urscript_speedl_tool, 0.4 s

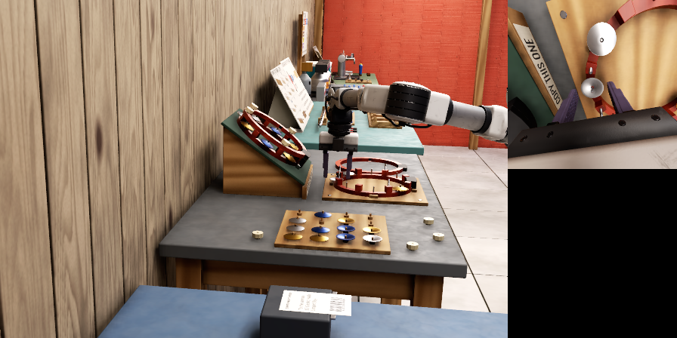R 250 447 1803, -1 100 0, 99 1 -15, 54. Base. Camera 490, 0 23 97, 100 -1 0

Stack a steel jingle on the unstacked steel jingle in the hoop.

speedl(in_tool([-0.116, -0.027, -0.105, 0.00, 0.00, 0.00]), a=5)
rq_move(129)
set_base([0.000, 0.000, 0.000])
